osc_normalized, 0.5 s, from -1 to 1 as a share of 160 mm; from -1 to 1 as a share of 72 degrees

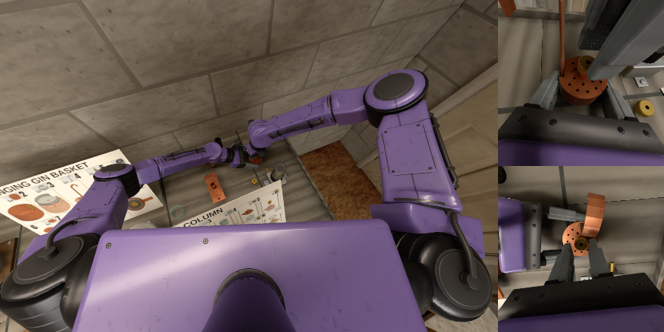R 469 -51 85, 16 2 -99, 44 -89 6, 27. L 476 -41 24, 9 -85 -51, -99 -10 0, 66. Base. Head -2 66. Camera 110 -2 752, 41 -2 -91, -4 -100 0

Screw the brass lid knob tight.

[0.013, -0.004, -0.054, -0.004, 0.002, 0.024, 0.43, 0.000, 0.000, 0.000, 0.000, 0.000, 0.000, -0.27, 0.000, 0.000, 0.000, 0.000, 0.000]
